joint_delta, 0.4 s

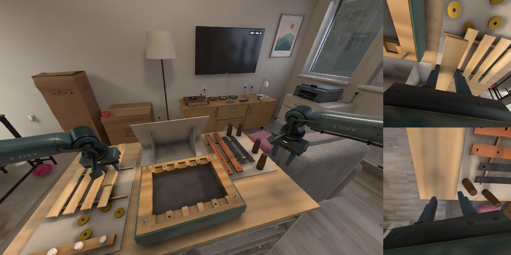R joints 107 55 -116 87 -88 77 -90, 522 -377 190, 8 -12 -99, 87 50 1, 50. L joints 103 65 -115 109 -104 66 -120, 483 335 160, 29 6 -96, -23 97 0, 35. Torso joints 412. Base. Camera 119 1 583, 86 1 -52, 1 -100 0

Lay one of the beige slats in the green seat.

L612493548506598626472465 B500500500
